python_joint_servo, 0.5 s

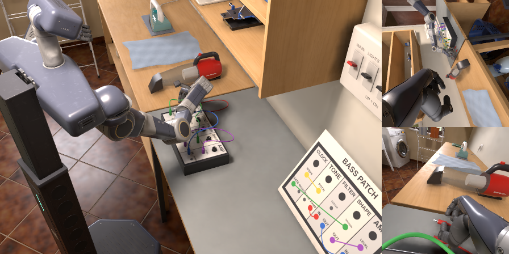R joints -1 53 -38 39 69 -66 -32, 572 64 867, -33 23 -91, 59 81 0, 8, tips 18 31 107, 18 64 108, 6 43 74, -10 40 66, -21 39 59. L joints -84 -67 124 73 117 -91 -133, 425 518 1111, 82 0 -57, 0 100 -1, 8, tips 18 -30 107, 18 -64 108, 7 -43 74, -10 -40 66, -21 -39 60. Torso joints 627. Base. Camera -356 -1067 2053, 49 56 -67, 73 -68 -3
right.servo_j([-0.025, 0.932, -0.659, 0.674, 1.203, -1.150, -0.560])
right.gripper.move(0.008)
right.move_thumb(0.018, 0.031, 0.107)
right.move_index(0.018, 0.064, 0.108)
right.move_middle(0.006, 0.043, 0.074)
right.move_ring(-0.010, 0.040, 0.066)
right.move_little(-0.021, 0.039, 0.059)
left.servo_j([-1.459, -1.164, 2.163, 1.280, 2.039, -1.594, -2.317])
left.gripper.move(0.008)
left.move_thumb(0.018, -0.030, 0.107)
left.move_index(0.018, -0.064, 0.108)
left.move_middle(0.007, -0.043, 0.074)
left.move_ring(-0.010, -0.040, 0.066)
left.move_little(-0.021, -0.039, 0.060)
torso.move(0.627)
base.move(0.000, 0.000, 0.000)

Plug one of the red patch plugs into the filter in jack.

right.servo_j([-0.095, 0.964, -0.630, 0.524, 1.233, -1.091, -0.644])
right.gripper.move(0.009)
right.move_thumb(0.017, 0.030, 0.107)
right.move_index(0.017, 0.065, 0.108)
right.move_middle(0.006, 0.044, 0.074)
left.move_index(0.017, -0.064, 0.108)
left.move_little(-0.021, -0.039, 0.059)
